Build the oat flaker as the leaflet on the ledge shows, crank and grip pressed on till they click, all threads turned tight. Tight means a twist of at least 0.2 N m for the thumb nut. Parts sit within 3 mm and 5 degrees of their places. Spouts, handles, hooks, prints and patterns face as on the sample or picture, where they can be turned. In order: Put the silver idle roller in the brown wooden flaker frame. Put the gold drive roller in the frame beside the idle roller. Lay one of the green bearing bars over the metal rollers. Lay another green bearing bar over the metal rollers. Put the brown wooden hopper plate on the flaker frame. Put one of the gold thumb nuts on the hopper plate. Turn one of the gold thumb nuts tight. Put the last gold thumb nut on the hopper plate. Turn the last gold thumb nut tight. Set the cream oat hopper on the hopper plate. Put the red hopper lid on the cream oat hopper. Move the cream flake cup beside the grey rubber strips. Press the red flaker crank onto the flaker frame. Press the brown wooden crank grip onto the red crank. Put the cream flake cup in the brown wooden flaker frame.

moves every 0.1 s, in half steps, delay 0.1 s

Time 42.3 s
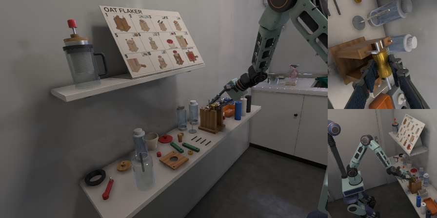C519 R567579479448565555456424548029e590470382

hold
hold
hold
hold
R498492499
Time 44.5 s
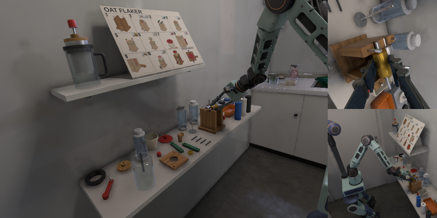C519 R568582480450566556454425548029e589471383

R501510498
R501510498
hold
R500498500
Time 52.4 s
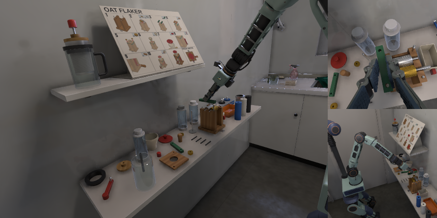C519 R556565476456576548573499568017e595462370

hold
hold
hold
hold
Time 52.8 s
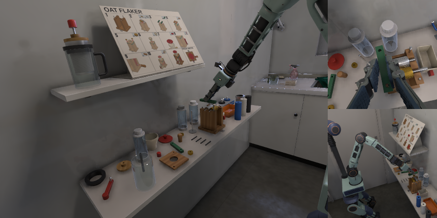C519 R557566478456576549573499568017e595463372

R500504500
R498510499
R497512501499500497500
R499512502
R500510500
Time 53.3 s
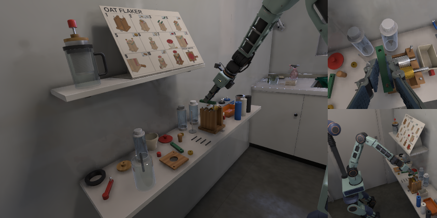C519 R557568478457576548573498568017e594464373

R501510498
R500510500
R500512500
R500512500
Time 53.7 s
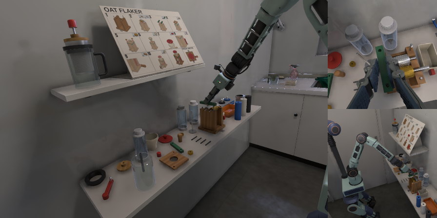C519 R557570478457576548573498568017e593465374

R500510500
R498510499
R498510499
R498512499
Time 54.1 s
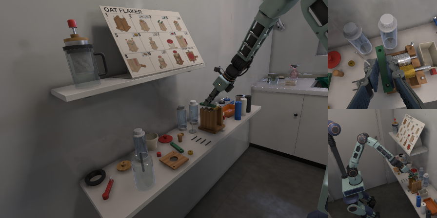C519 R557572478457576548573498568017e593465375

R498512499
R500512500
R501510498
R501510498
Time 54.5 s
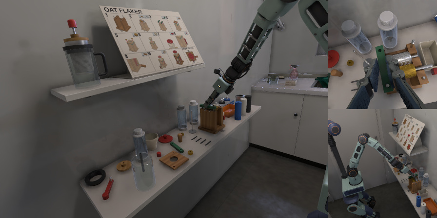C519 R557575478457576548573498568017e592466377

R498512499
R498512499
R498512499
R499510497
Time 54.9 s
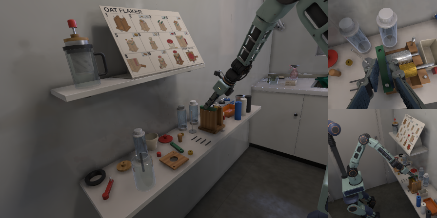C519 R557577478457576549574498568017e592467378

R500500500
hold
hold
hold
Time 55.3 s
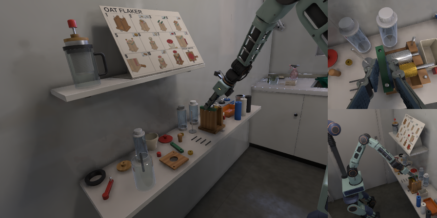C519 R557578478457576548573498568017e592467378

hold
hold
R498500499500500500511
hold
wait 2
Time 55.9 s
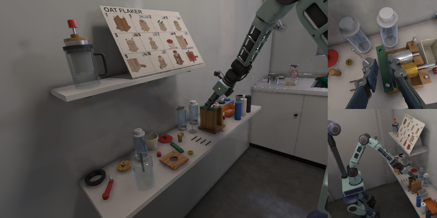C519 R556578478457576548573498568028e592467378

hold
hold
R509484493
R517470483
R523460475
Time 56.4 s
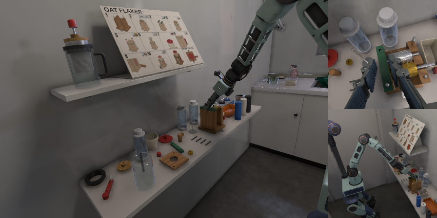C519 R557576477457576549573498568028e592466377

R524456473
R528444468
R526436461498502499500
R507446455494506498500
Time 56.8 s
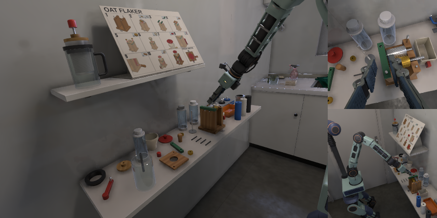C519 R563566471457576549574498568028e600460368

R482470454491510494500
R452504453490512494500
R432532449490512494503
R426552447491510494500
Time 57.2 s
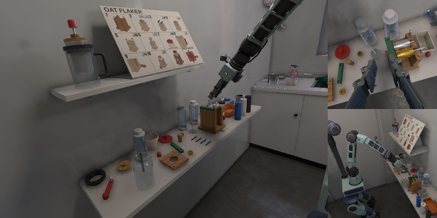C519 R559559461462580547578500563028e604456357

R425558445493510495500
R426560443493510495500
R423560444493510495500
R425560449493510495500
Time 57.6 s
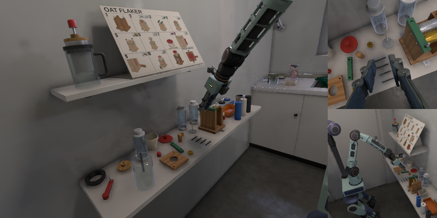C519 R542572449469584545582500557031e591459354

R424562448493508495500
R423562450495508496500e410550462
R421562454496506499500e405564452
R420560464496504499500e414570457
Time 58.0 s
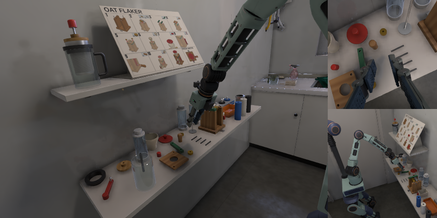C519 R525585438475587543586500551031e571469347

R424556474e431564473
R444546489e454546492
R465534497e468534500
R482518502
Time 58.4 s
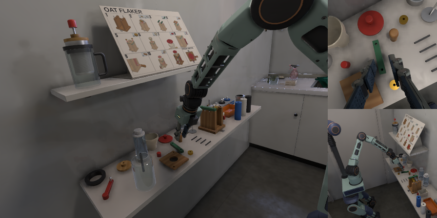C519 R509597432477588542587499549031e555483340

hold
hold
hold
hold
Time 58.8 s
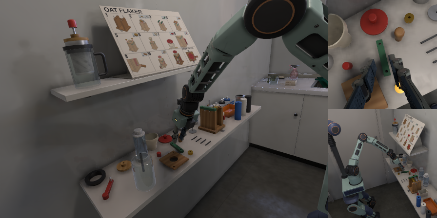C519 R507600432476588542587500549031e553485340

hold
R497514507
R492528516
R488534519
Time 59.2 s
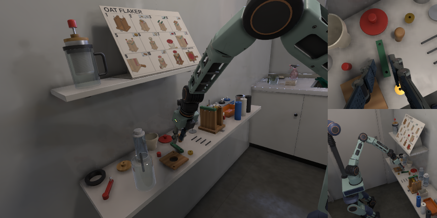C519 R507602433476588542587500549031e553486341

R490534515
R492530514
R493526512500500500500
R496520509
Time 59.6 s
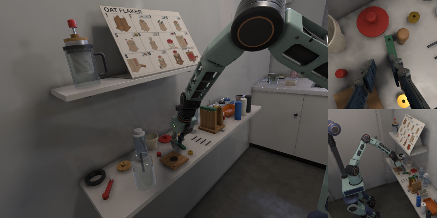C519 R504609437476588542587500549031e549491346

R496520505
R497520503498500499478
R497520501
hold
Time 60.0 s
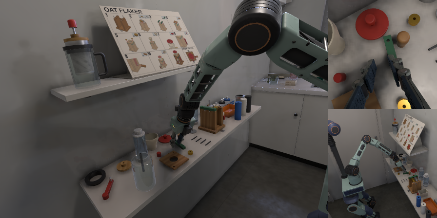C519 R504609439477587543587499549028e548493347

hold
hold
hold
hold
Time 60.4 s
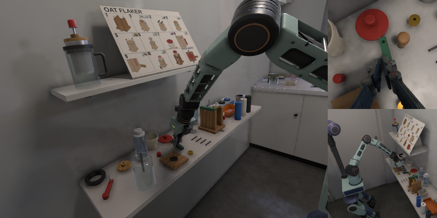C519 R504609439477587543587499549007e548493347

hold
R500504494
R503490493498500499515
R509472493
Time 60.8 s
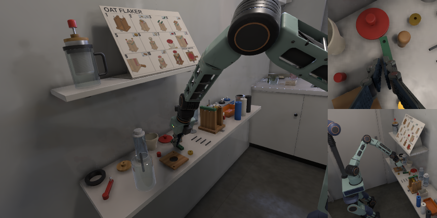C519 R504609438477588542587499549007e548493347

R513458490499500502523
R515460489
R512468492
R506480496
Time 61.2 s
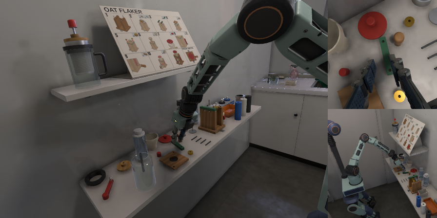C519 R507601436476588542587500550032e551487344

hold
hold
hold
hold
R507492492
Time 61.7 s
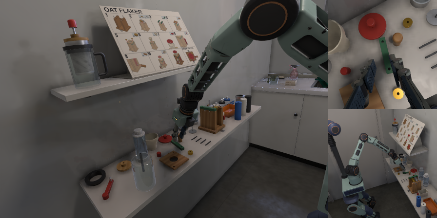C519 R507600436476588542587500549032e552486343

R514484486
R520484478
R524496477499502497500
R517510485
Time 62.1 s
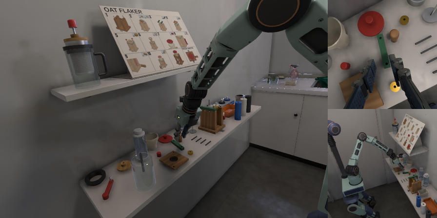C519 R511597432477588542587500549032e555483340

R508518497
R504514501500500500500
hold
R500500500
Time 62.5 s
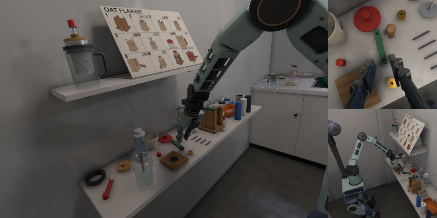C519 R512600431477588542587499549032e555482340

hold
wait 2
R495514507
R490530513
R489536517
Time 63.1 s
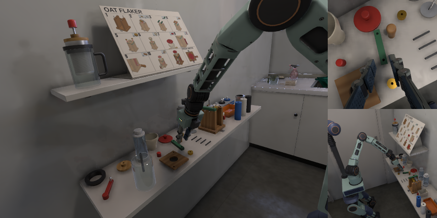C519 R512601432477588542587499549032e555483341

R489534517501502503500
R492530514
R493528512500500500500
R494522509
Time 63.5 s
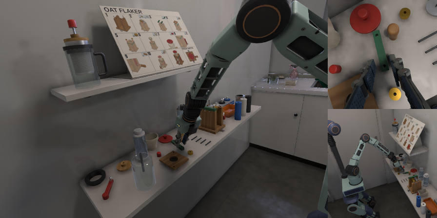C519 R510608435477588542588500548032e552487347

R495516507
hold
R499502502
hold
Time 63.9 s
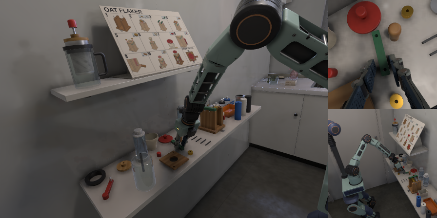C519 R509612437477588542588499548032e550490350

R500500500500500500477
hold
hold
hold
